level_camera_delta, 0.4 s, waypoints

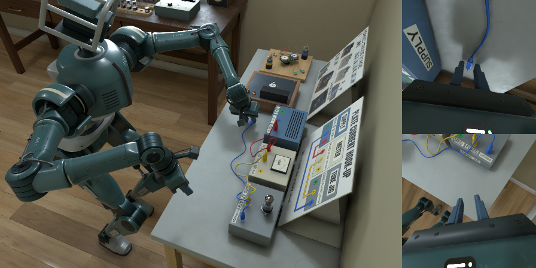R -54 792 607, 37 92 13, 34 0 -94, 26. L 191 938 1062, 34 89 30, -88 19 43, 23. Base. Camera 964, -1 69 72, 100 2 0

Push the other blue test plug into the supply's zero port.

R500500500500500500500 L502508505 B500500500
